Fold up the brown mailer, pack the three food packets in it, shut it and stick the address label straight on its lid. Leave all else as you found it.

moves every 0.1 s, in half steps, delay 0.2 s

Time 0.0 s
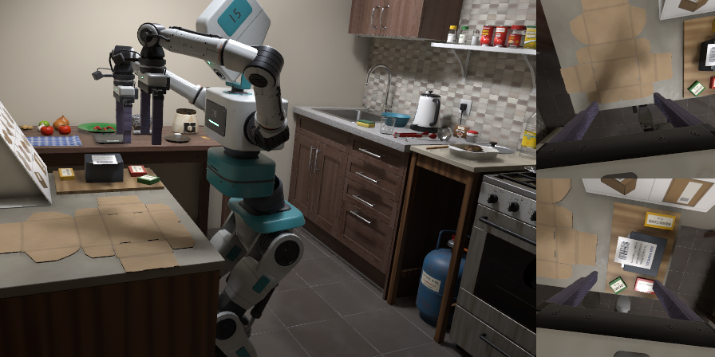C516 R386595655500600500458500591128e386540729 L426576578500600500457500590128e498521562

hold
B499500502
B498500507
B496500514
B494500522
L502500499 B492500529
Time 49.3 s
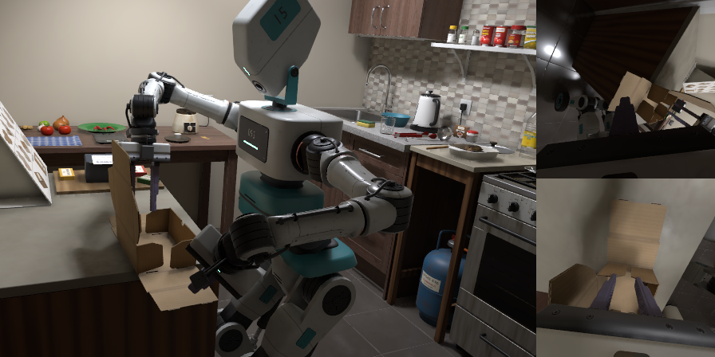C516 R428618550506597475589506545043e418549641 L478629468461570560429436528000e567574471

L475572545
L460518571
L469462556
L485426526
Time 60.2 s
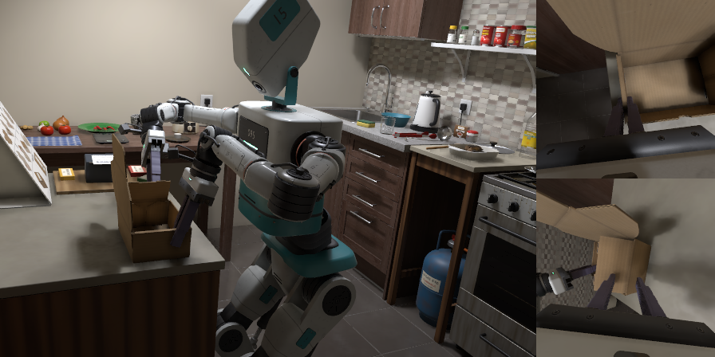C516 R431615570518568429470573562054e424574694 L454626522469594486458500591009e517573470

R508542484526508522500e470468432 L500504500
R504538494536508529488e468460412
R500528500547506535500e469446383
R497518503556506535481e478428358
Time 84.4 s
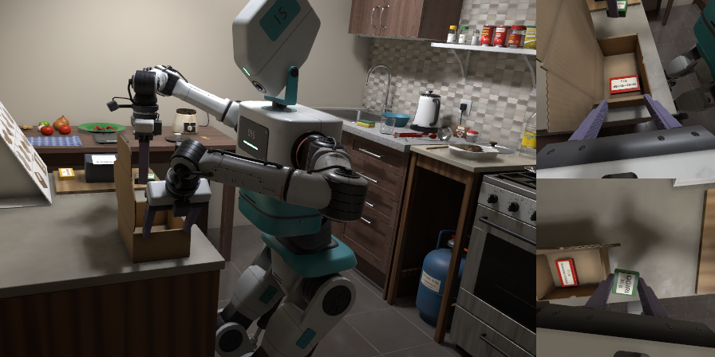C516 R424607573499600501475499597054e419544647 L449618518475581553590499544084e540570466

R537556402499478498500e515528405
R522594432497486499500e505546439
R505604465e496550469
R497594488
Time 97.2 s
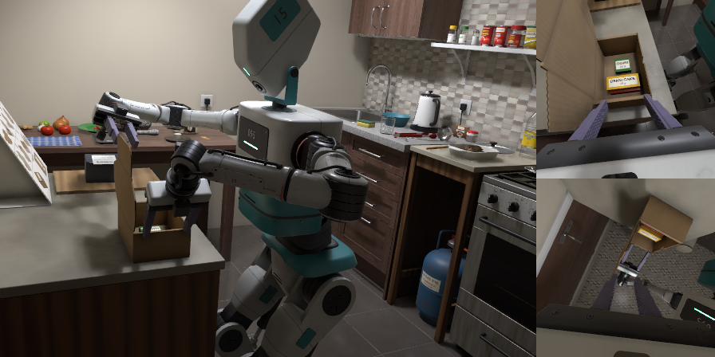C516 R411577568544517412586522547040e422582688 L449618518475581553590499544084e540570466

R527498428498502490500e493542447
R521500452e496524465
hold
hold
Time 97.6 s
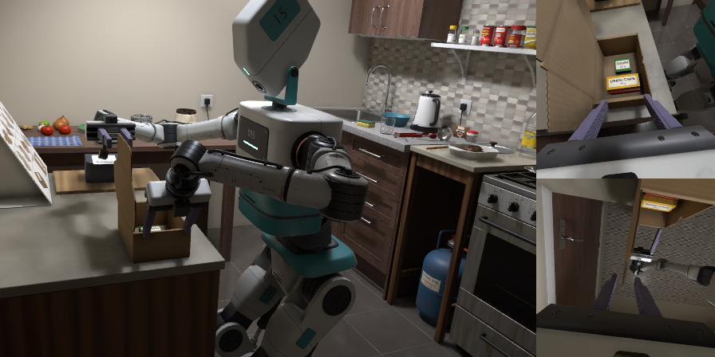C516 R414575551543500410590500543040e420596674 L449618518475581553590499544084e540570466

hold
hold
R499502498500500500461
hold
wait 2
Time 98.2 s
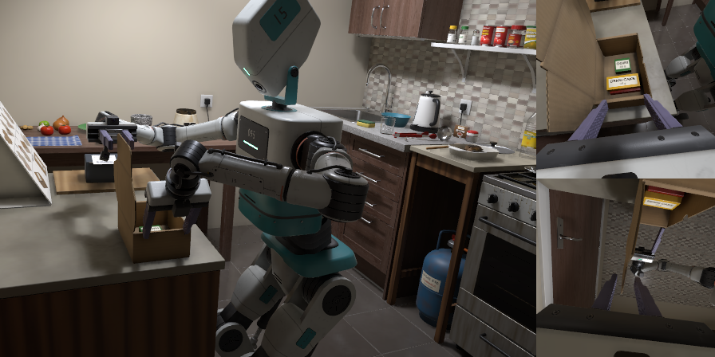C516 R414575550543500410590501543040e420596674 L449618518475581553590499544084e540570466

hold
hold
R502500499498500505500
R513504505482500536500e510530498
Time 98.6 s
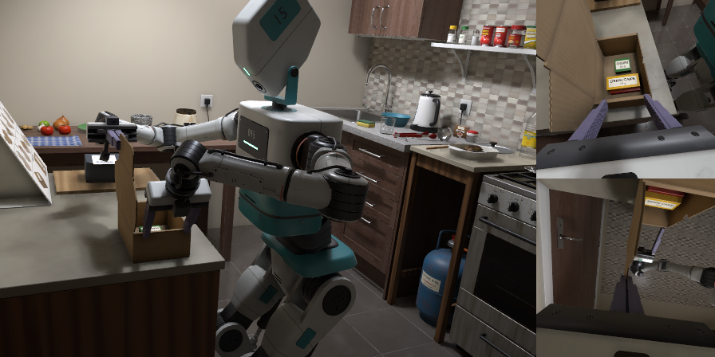C516 R414575550543500409590501543002e420596674 L449618518475581553590499544084e540570466

R524508510466498570500e517546499
R526514511459498589500
R524520512456498592500
R521526509456500592500
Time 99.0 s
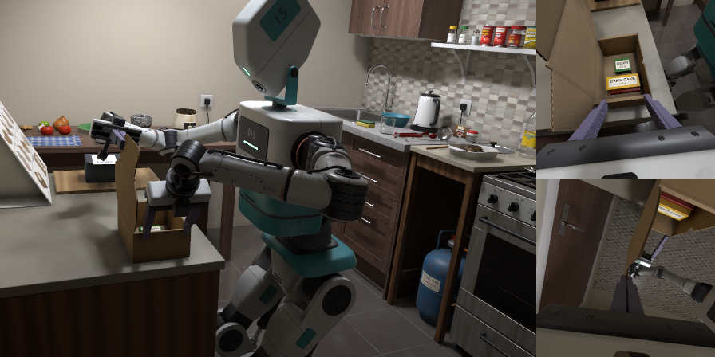C516 R417576551542500409587529541002e422601675 L449618518475581553590499544084e540570466

R516530508457500594500
R510534504458498593500
R505536502458500591500e522538491
R500538500458500591500e521536489
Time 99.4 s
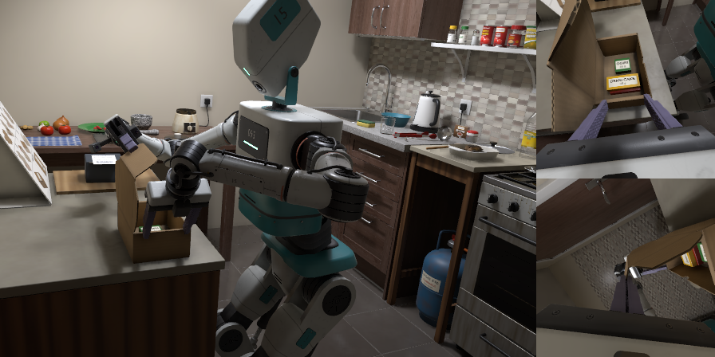C516 R422580554542500409545587521002e426611675 L449618518474581553590499544084e540570466

R495538498458500591500
R489538494460500590500
R484536494460500590500
R479532491460500590500
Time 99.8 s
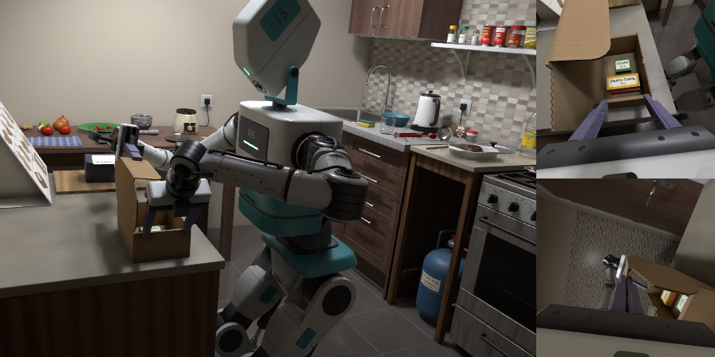C516 R423587554543499410480597490002e431619672 L449618518474581553590499544084e540570466

R478526490465500577512
R494510496495502515500e500500500
R510492504528502447500e493484529
R516482506541500416500e487476536
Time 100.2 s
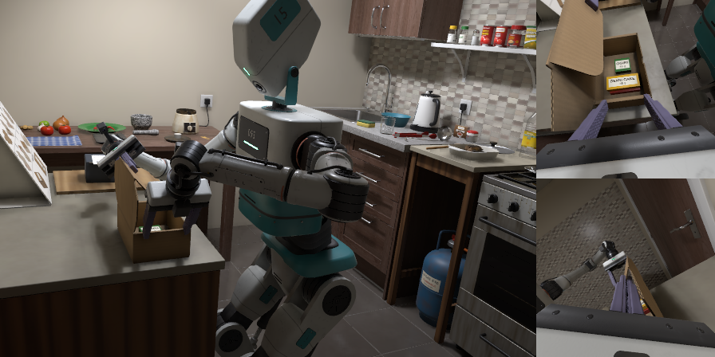C516 R420592552543500410427559465002e434625665 L449618518474581553590499544084e540570466

R513478505540500419500
R508486503524500449500
R503494501509500481500
hold
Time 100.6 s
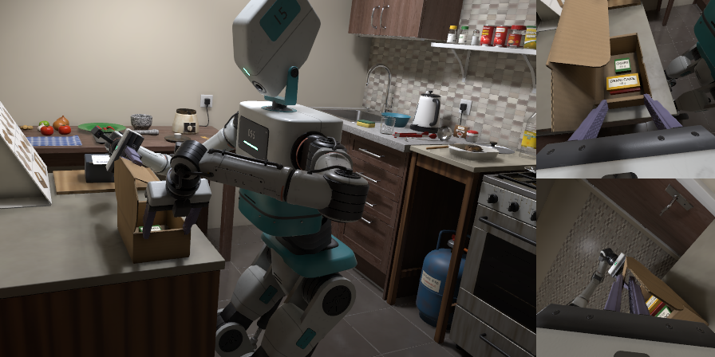C516 R423588554543500410469594485014e432620671 L449618518474581553590499544084e540570466

hold
hold
hold
hold
hold
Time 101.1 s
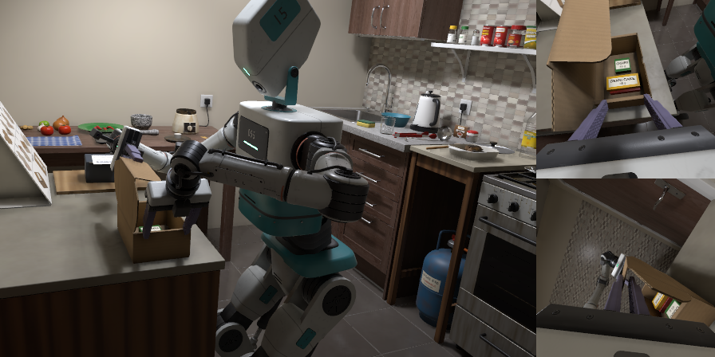C516 R423588554543500410472595487014e432620671 L449618518474581553590499544084e540570466

R497504499
hold
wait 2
R485502526
R471502555501500502540
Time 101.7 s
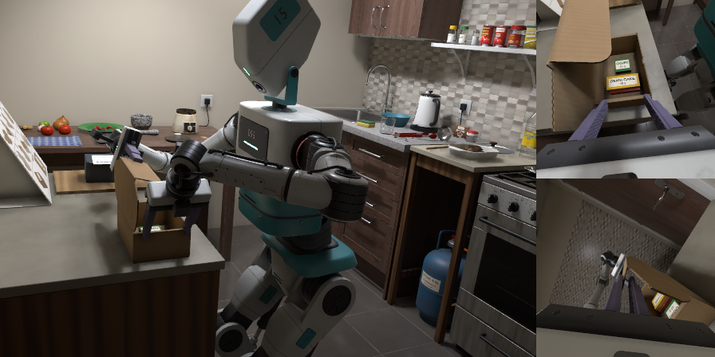C516 R423588554543500410472595487014e432620671 L449618518474581553590499544084e540570466

R462504581499500507540
R460508590494498516540
R464514586487496538540
R469518576481494558540
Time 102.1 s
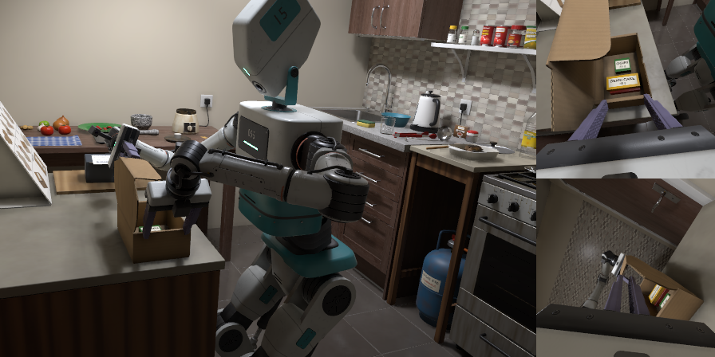C516 R418589564542501409470594487014e433619678 L449618518474581553590499544084e540570466

R461522551476492568521
R448524521477492570500e480490474
R435524490478492572500e467482451
R429524469478492572500e460480434
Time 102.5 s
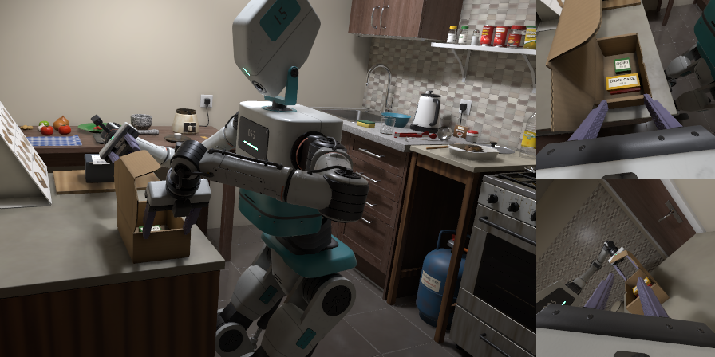C516 R410592581544505410438574474054e435619682 L449618518474581553590499544084e540570466

R430526456477494570500e463478431
R439524447478494568500
R473522431484496550500
R510520420491500532500
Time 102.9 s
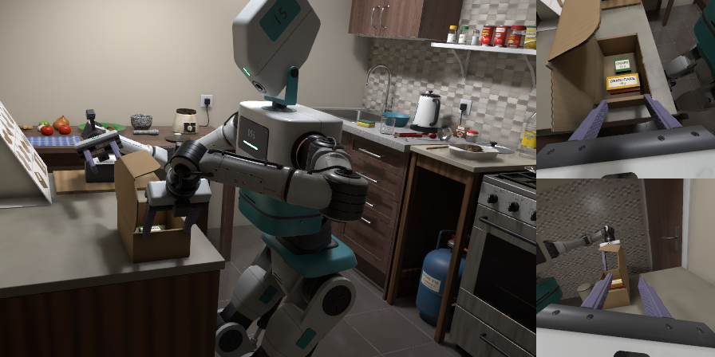C516 R395598576544513411413528460061e427615669 L449618518474581553590499544084e540570466

R537512454496502517500
R553504497
R560502508
R562502494
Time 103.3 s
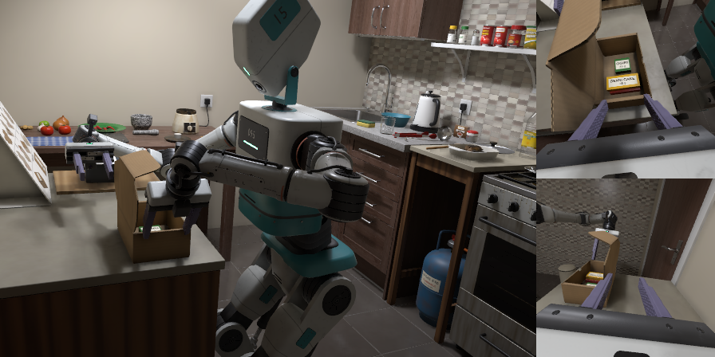C516 R396601563542518411410499457060e427616661 L449618518474581553590499544084e540570466

R561502470
R554502454
R540500436
R525500431499500498460
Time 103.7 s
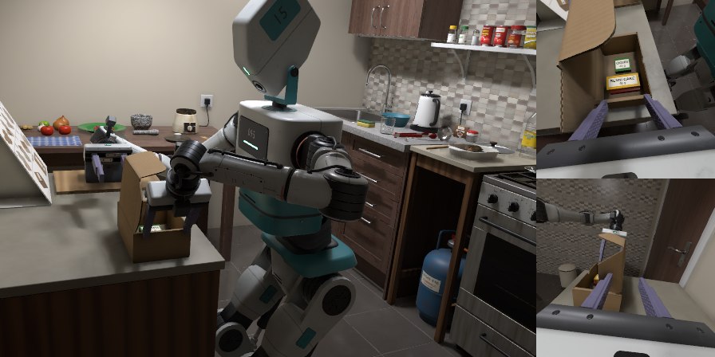C516 R409601562541518411409499458060e432622666 L449618518475581553590499544084e540570466

R513502453
R502502480
hold
hold
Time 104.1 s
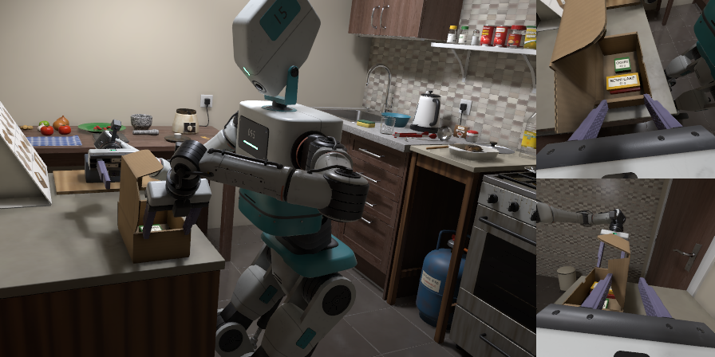C516 R415601550542517411410500457048e433624659 L449618518475581553590499544084e540570466

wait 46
R497502499
R497502499500500500490
hold
R497502499
R497502499502500499496
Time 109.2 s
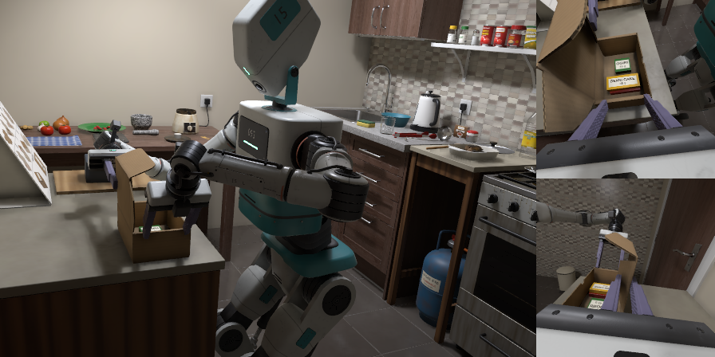C516 R415601550542517411409500457021e432624659 L449618518474581553590499544084e540570466

hold
R500502500500500500500
R500502500500500500536
hold
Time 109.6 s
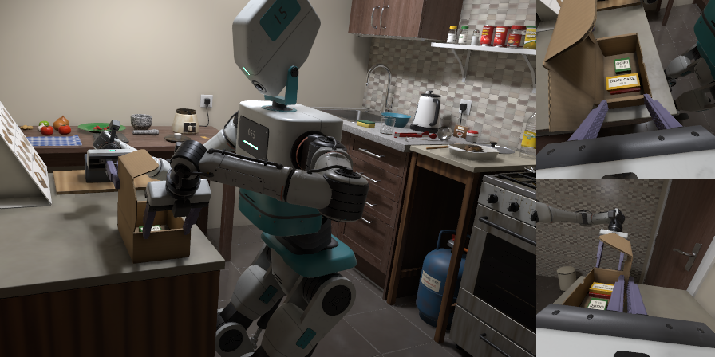C516 R415601550542518411410500457008e432623659 L449618518474581553590499544084e540570466

R500502500
R502500499
R502500504
R491498530e498496527
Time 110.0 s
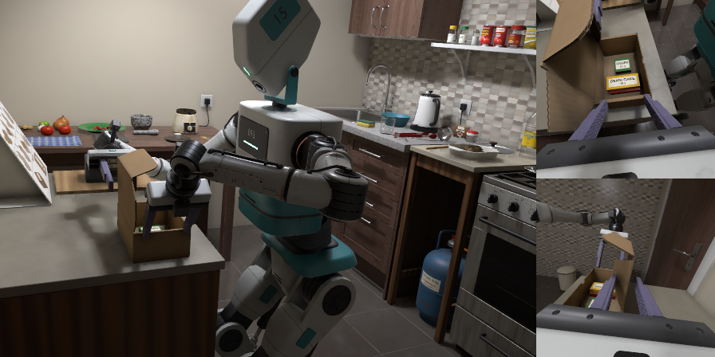C516 R415601550542517411410500457044e432623659 L449618518474581553590499544084e540570466

R479498559501500502540
R478502578505500502500
R489508583513500505500
R509516559535500516500
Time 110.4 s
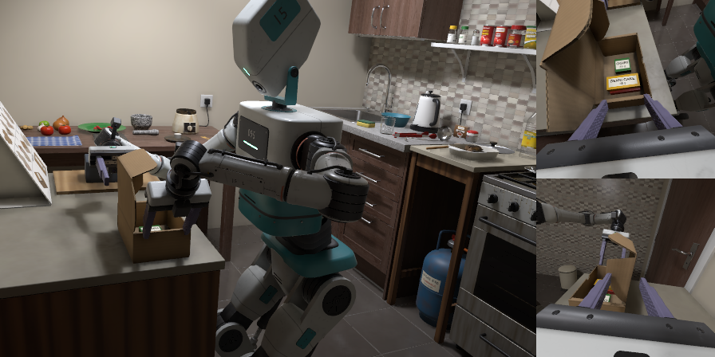C516 R412601559542518411410499457076e432623664 L449618518474581553590499544084e540570466

R529524529559498527500
R544532508569498532500
R548540500568500533500
R544554492556502526500
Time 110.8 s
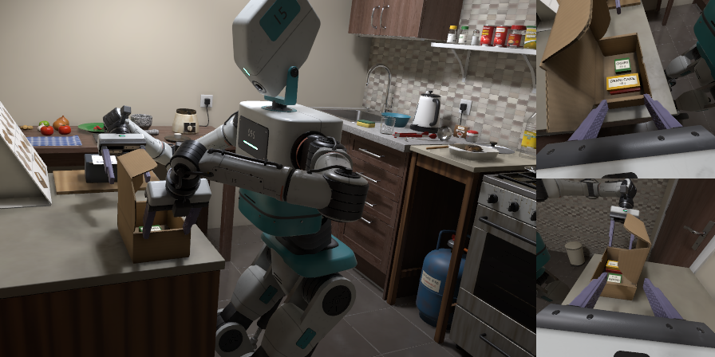C516 R416605570537551422410500457084e428614674 L449618518474581553590499544084e540570466

R537562485543500519500
R521556489524500510500
R507540495
R500526500
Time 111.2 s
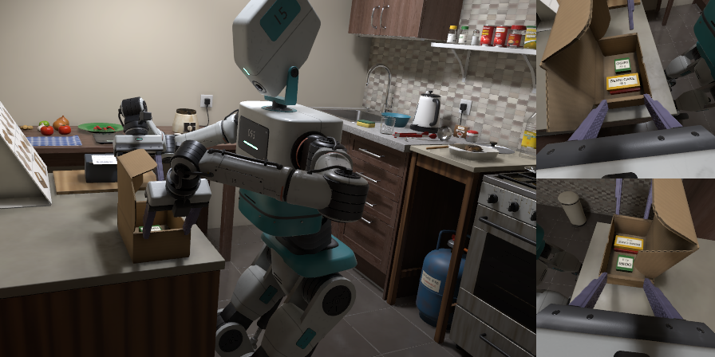C516 R425617568524582448409500458084e420604664 L449618518474581553590499544084e540570466

hold
R498526501
hold
L500516500
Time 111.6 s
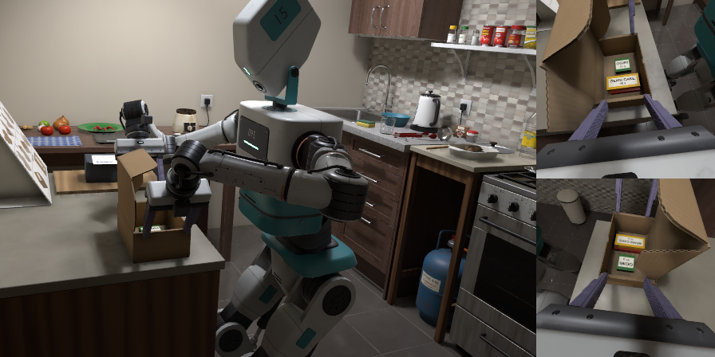C516 R425617568525581447409500458084e421604665 L449618518474581553590500544084e540570466

L498506496
L499492492496502500500
L508472473
L522452450503502501476
L531446424521500509500
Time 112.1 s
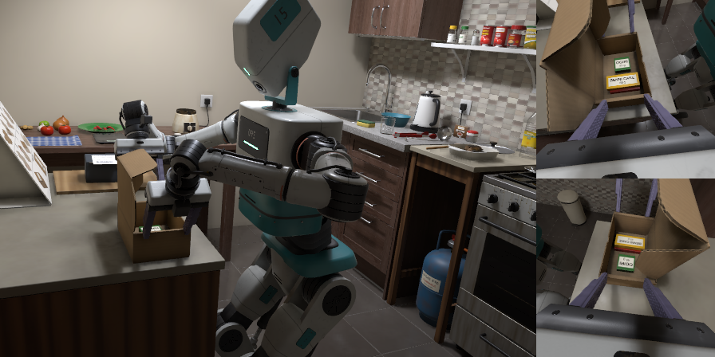C516 R425617568525581447409500458084e421604665 L450617517475581552590500543084e539570466

L521446409541500520500
L477458414554500525500
L431470427556500525500e442520496
L412482444548500521500
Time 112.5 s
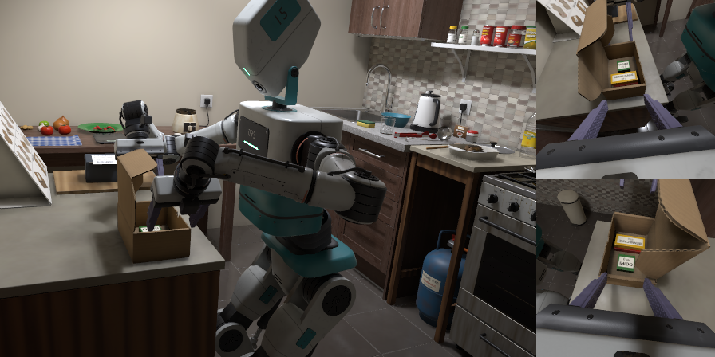C516 R425617568525581447409500458084e421604665 L455604500468566568590500543067e548572467

L413486456539500521500
L415492472536500518500e395552518
L414500518531500513500e416570526
L426512561525500509500e448576526
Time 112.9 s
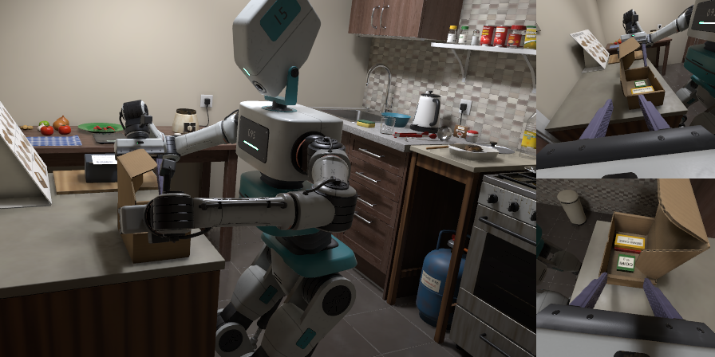C516 R425617568525581447409500458084e421604665 L437600488460534585591501542060e526580468

L474510563516498506500e508560510
L524506546e554540495
L535510559e567534494
L528504562e558530498
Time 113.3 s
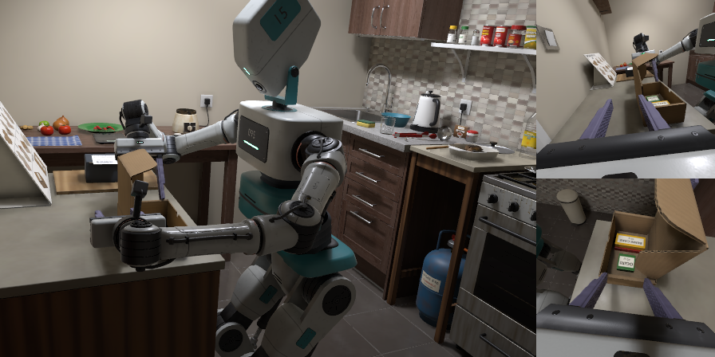C516 R425617568524581447409500459084e421604665 L428600495458517589591500542060e522590471

L515502563e538526502
L498502568
L476500568
L463500561500500500460
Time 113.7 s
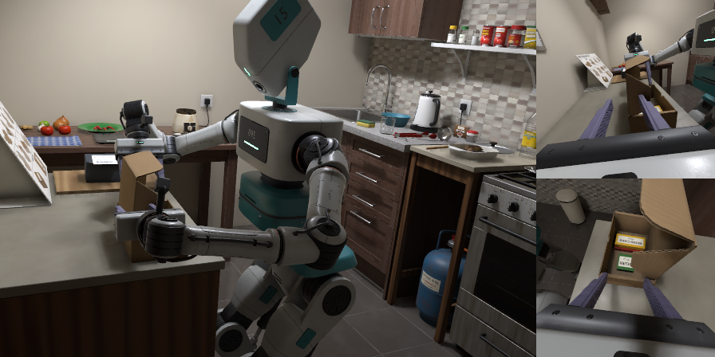C516 R425617568524581447409500458084e421604665 L434601510458517589590500543060e534598471

L470500538
L486502512
L495504498
hold
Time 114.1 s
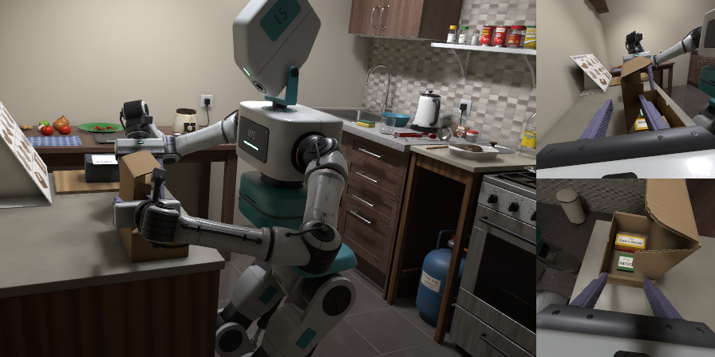C516 R425617568524581447409500458084e421604665 L429600520458517589590500543043e530599472

hold
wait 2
L497504497499500498490
hold
hold
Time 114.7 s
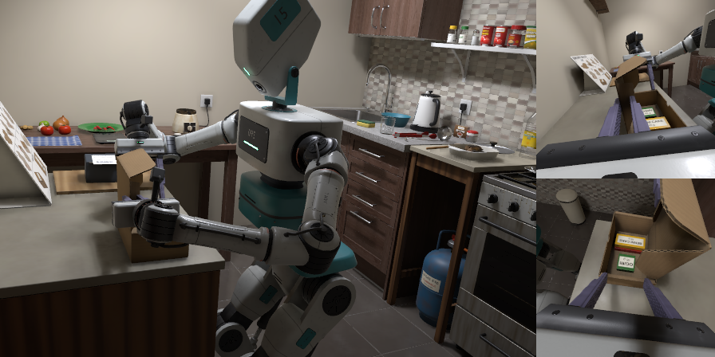C516 R425617568524581447409500458084e421604665 L429600520458517589590500543020e530599472

hold
L497502499502500499500
L497502499502500499497
hold
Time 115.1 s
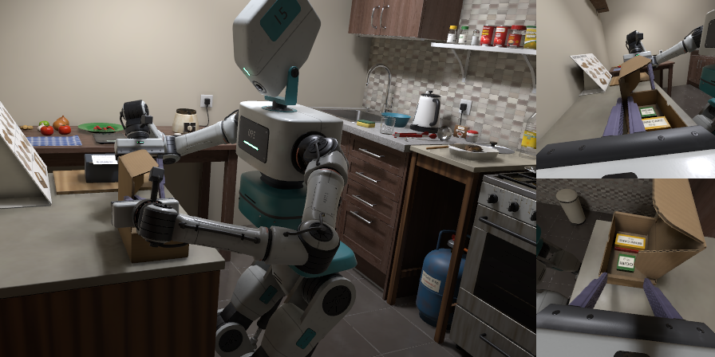C516 R425617568524581447409500458084e421604665 L428600520458518589590500543011e530599472

hold
L498502501500500500537
L500502500
L501502502
L501502502
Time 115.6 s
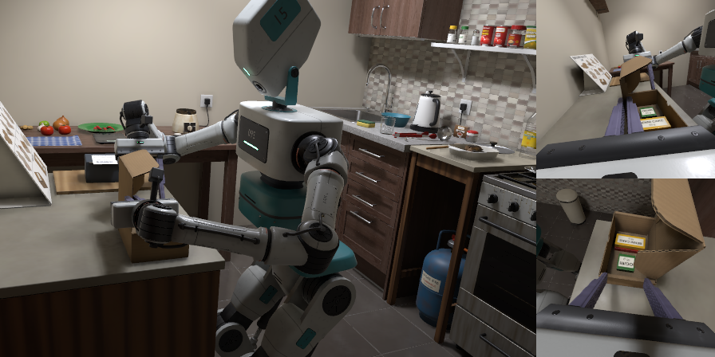C516 R425617568524581447409500458084e421604665 L428600520458517589591500542007e530599472

L500502500
hold
hold
hold
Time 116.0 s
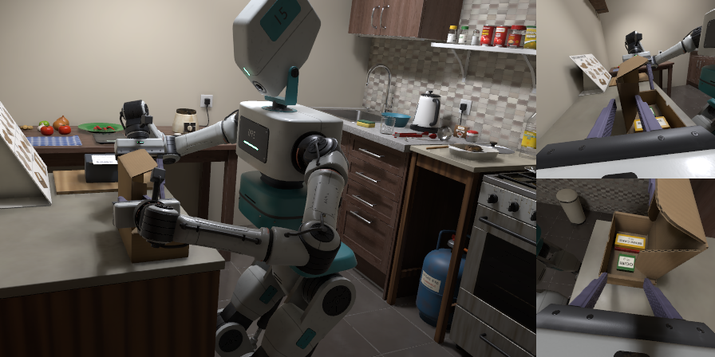C516 R425617568524581447409500458084e421604665 L429601520458517589591500542044e531600472

L515498472
L531494444500500500540
L546486423499500498540e534474488
L551482420494500496540e531466487
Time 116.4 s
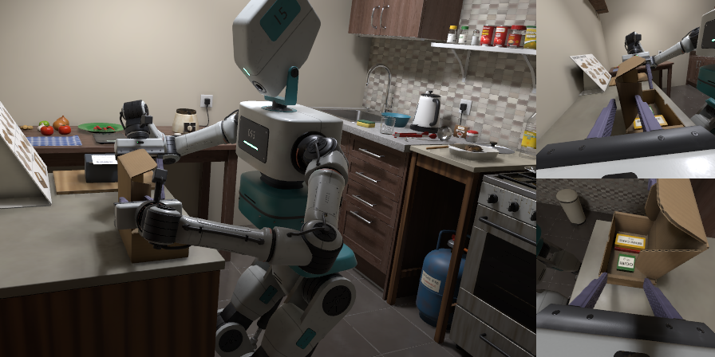C516 R425617568524581446409500458084e421604665 L432600517458517589590500543044e532599472

L542478450472504484540e511448485
L528478484447508470536
L519476505435508462500
L514474514432506461500
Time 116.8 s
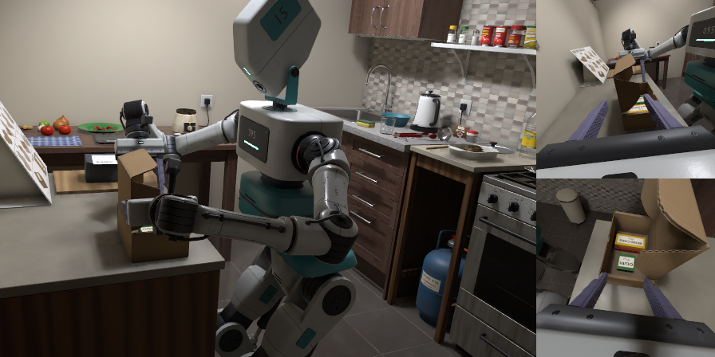C516 R425617568524581447409500458084e421604665 L442595504464540584592498540084e536588468

L505476528432506461500
Re502504499 L493480546433506459500e390418526
L478486568435504458500e378394546
L469490582436504460500e378372572
